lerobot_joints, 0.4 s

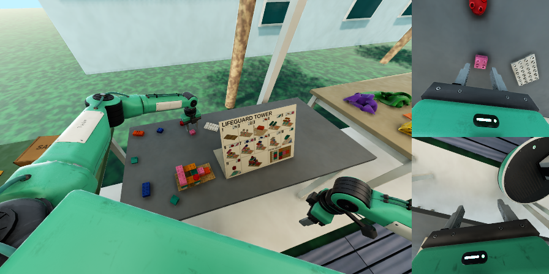R joints 51 75 -78 135 64 -80 4, 361 -326 79, 0 -1 -100, -84 54 -1, 80. L joints 80 33 -101 67 89 -72 -101, 714 266 52, 0 -1 -100, 69 -72 1, 48. Torso joints 619. Base. Head 15 48. Camera 131 20 668, 64 17 -74, 26 -97 0
{"right_j1.pos": 51.3, "right_j2.pos": 75.1, "right_j3.pos": -77.9, "right_j4.pos": 135.1, "right_j5.pos": 64.3, "right_j6.pos": -79.6, "right_j7.pos": 4.1, "right_grip.pos": 73, "left_j1.pos": 80.3, "left_j2.pos": 33.2, "left_j3.pos": -100.8, "left_j4.pos": 67.0, "left_j5.pos": 88.9, "left_j6.pos": -71.5, "left_j7.pos": -101.3, "left_grip.pos": 44, "t1.pos": 619.1, "forward.pos": 0.0, "left.pos": 0.0, "turn_left.pos": 0.0, "pan.pos": 15.0, "tilt.pos": 47.9}

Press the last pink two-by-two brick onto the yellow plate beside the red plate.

{"right_j1.pos": 51.3, "right_j2.pos": 75.1, "right_j3.pos": -77.9, "right_j4.pos": 135.0, "right_j5.pos": 64.4, "right_j6.pos": -79.6, "right_j7.pos": 4.1, "right_grip.pos": 73, "left_j1.pos": 79.7, "left_j2.pos": 32.9, "left_j3.pos": -100.8, "left_j4.pos": 66.2, "left_j5.pos": 88.7, "left_j6.pos": -71.1, "left_j7.pos": -101.3, "left_grip.pos": 44, "t1.pos": 619.0, "forward.pos": 0.0, "left.pos": -0.1, "turn_left.pos": 0.0, "pan.pos": 14.8, "tilt.pos": 47.9}
